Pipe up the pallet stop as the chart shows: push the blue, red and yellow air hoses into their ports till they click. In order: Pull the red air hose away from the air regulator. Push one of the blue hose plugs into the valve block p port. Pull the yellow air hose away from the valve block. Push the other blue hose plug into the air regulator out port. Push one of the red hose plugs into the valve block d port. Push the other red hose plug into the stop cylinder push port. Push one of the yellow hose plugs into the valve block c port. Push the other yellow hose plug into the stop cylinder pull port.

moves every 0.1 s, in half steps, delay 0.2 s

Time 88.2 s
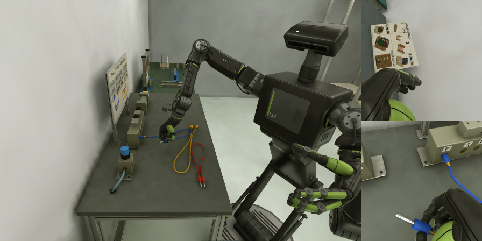C529 R493653459509584446427542554000t517535605i519557607m507545562r490543556l478542551e529552524 L564571330406488532534475591096t515512623i521394624m504394625r487393622l472396602e638643352

R502498503
hold
hold
hold
R501500484497516500500
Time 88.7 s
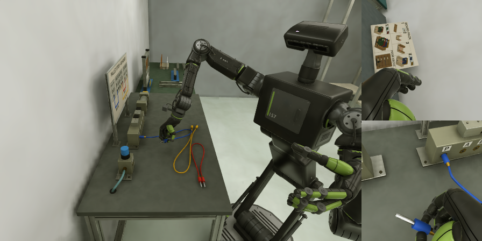C529 R493653460509584446427542554000t517535605i519557607m507545562r490543556l478542551e529552524 L564571330406488532534475591096t515512623i521394624m504394625r487393622l472396602e638643352

R499500470496532501500
R499502463494538502500
R497504464492538503500e479524470
R495506468495534504500e479540483
R493506475497528502500e480564503
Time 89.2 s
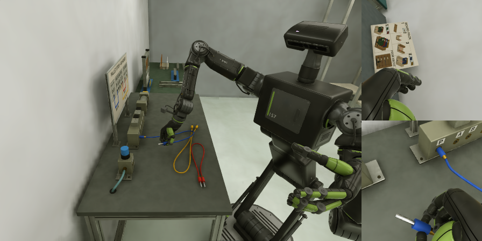C529 R491654452494582443444545569000t517535605i519557607m507545562r490543556l478542551e526555517 L564571330406488532534475591096t515512623i521394624m504394625r487393622l472396602e638643353

R495504486496518501500e488556517
Rt505520489i505480486e496528511
hold
R503496500500500500500
hold
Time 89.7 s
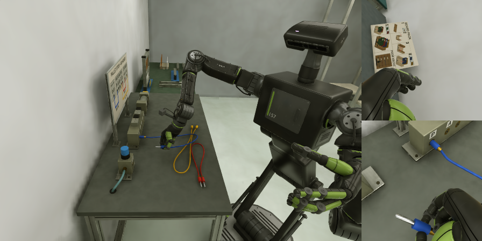C529 R489655449485580442454546576001t518535605i519557607m507545562r490543556l478542551e523565518 L564571330406488532534475591096t515512623i521394624m504394625r487393622l472396602e638643353

hold
R498500497
R494500495500502500500
R496500495
hold
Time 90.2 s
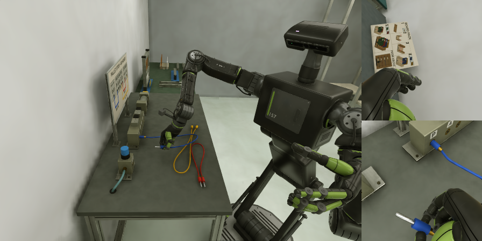C529 R488656448485580442454546576001t518535605i519557607m507545562r490543556l478542551e523565517 L564571330406488532534475591096t515512623i521394624m504394625r487393622l472396602e638643353

hold
hold
R498500497
R492500493500502500500e496494482
R494500495e497492480
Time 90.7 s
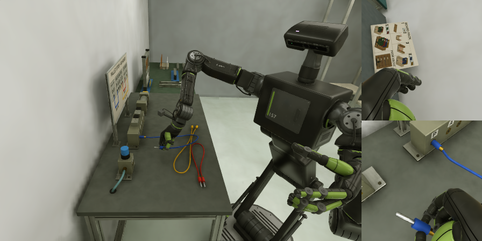C529 R488656448485580443455546576001t518535605i519557607m507545562r490543556l478542551e522565516 L564571330406488532534475591096t515512623i521394624m504394625r487393622l472396602e638643353

Re499494493
hold
hold
hold
hold
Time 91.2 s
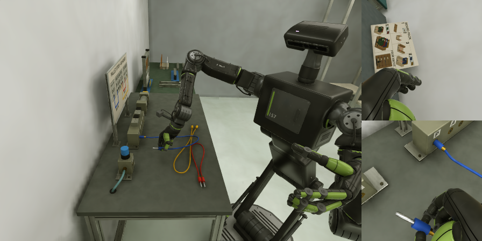C529 R487656447485580443455546577001t518535605i519557607m507545562r490543556l478542551e522564514 L564571330406488532534475591096t515512623i521394624m504394625r487393622l472396602e638643353

R502498499
hold
hold
hold
hold
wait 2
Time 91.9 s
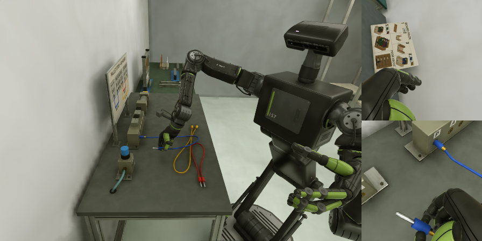C529 R487656447485581443455546577001t519535605i519557607m507545562r490543556l478542551e522564514 L564571330406488532534475591096t515512623i521394624m504394625r487393622l472396602e638643353

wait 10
Rt502520489i505480485
hold
hold
hold
hold
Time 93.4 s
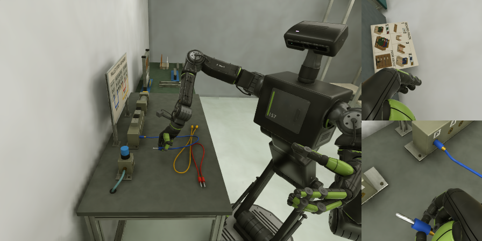C529 R487656447485581443455546577001t517535605i519556607m507545562r490543556l478542551e522564514 L564571330406488532534475591096t515512623i521394624m504394625r487393622l472396602e638643353

hold
hold
hold
hold
hold
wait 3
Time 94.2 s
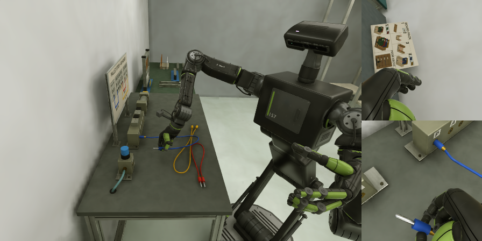C529 R487656447485581443455546577001t517535605i519556607m507545562r490543556l478542551e522564514 L564571330406488532534475591096t515512623i521394624m504394625r487393622l472396602e638643353

hold
hold
hold
hold
hold
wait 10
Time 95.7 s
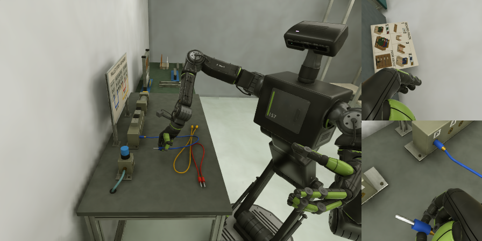C529 R487656447485581443455546577001t517535605i519556607m507545562r490543556l478542551e522564514 L564571330406488532534475591096t515512623i521394624m504394625r487393622l472396602e638643353

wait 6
R499494506
R495490514500502500500t505520489i505480486
R490482526
R484474538499504498500
R481468550499506498500e518500552
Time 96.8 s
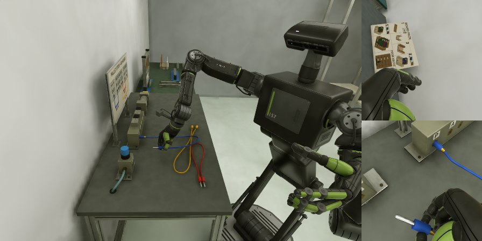C529 R486655449484581443456546577001t517535605i519556607m507545562r490543556l478542551e523563517 L564571330406488532534475591096t515512623i521394624m504394625r487393622l472396602e638643353

R481464563500506500500
R481460573500506500500
R484456581498508501500
R491456586498510501500
R497460591500510500500
